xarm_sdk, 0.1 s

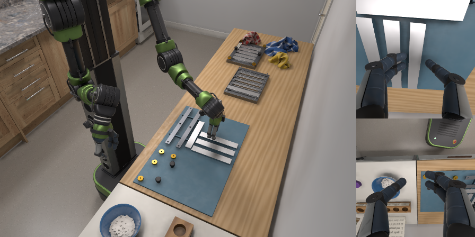R 343 -365 1084, 0 0 -100, -23 97 0, 39, tips 0 -28 145, 12 27 147, -12 27 147. L 570 106 916, 0 0 -100, -16 99 0, 39, tips 0 29 146, 12 -27 146, -12 -27 147. Base. Camera 956 -752 1904, -42 59 -69, 82 58 0
right.set_servo_cartesian([342.6, -365.1, 1084.4, 180.0, 0.2, -166.7])
right.set_gripper_position(260)
right.move_thumb(0.0, -28.4, 145.4)
right.move_index(11.5, 27.2, 146.6)
right.move_middle(-11.5, 27.2, 146.6)
left.set_servo_cartesian([570.0, 105.8, 915.7, 180.0, 0.1, -170.9])
left.set_gripper_position(263)
left.move_thumb(0.0, 29.0, 145.8)
left.move_index(11.5, -26.9, 146.3)
left.move_middle(-11.5, -27.4, 146.7)
base.move(0.0, 0.0, 0.0)

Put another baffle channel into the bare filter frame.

right.set_servo_cartesian([342.7, -365.1, 1084.4, 180.1, 0.2, -166.7])
right.move_thumb(0.0, -28.5, 145.4)
right.move_index(11.5, 26.5, 146.6)
right.move_middle(-11.5, 27.5, 146.6)
left.set_servo_cartesian([569.9, 106.9, 912.0, 180.0, 0.1, -170.9])
left.move_thumb(0.0, 28.9, 145.9)
left.move_index(11.5, -26.3, 146.3)
left.move_middle(-11.5, -27.5, 146.6)
base.move(0.0, -0.1, 0.0)
